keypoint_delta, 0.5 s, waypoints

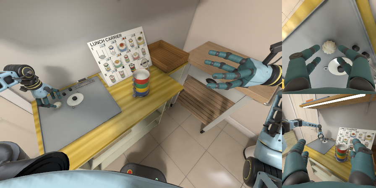R 228 211 274, -95 7 32, 32 3 95, 112, tips 19 -66 131, 19 66 131, -19 66 131, -19 -66 131. L -517 514 351, 0 100 0, -1 0 100, 44, tips 19 30 131, 19 -30 131, -19 -30 131, -19 30 131. Base. Camera 565, 0 78 62, 100 0 0

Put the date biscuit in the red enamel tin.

R500500500500500500500500500 L496529500502500506501501497t500500500i500500500m500500500r500500500 B500500500
